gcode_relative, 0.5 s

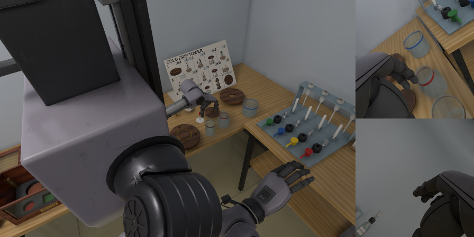R 400 -185 340, 87 -8 -49, 50 20 84, 96, tips 15 -12 123, 26 105 124, 5 106 125, -16 106 122, -40 102 103. L 502 367 151, 0 -1 -100, -99 -10 0, 75, tips 15 -2 125, 25 -92 126, 5 -92 125, -11 -40 66, -27 -38 59. Base. Camera 17 -338 925, 28 67 -69, 88 -47 -10

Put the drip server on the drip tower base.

T2 G91 G1 X89.7 Y-6.6 Z-11.2 A0.2 B0.0 C3.7 S72.0
T2 M100 (thumb) 0.0 1.3 -1.0
T2 M100 (index) -0.4 1.9 0.2
T2 M100 (middle) 0.0 1.0 0.0
T2 M100 (ring) -0.1 -1.0 0.1
T2 M100 (little) -0.4 -0.2 0.0
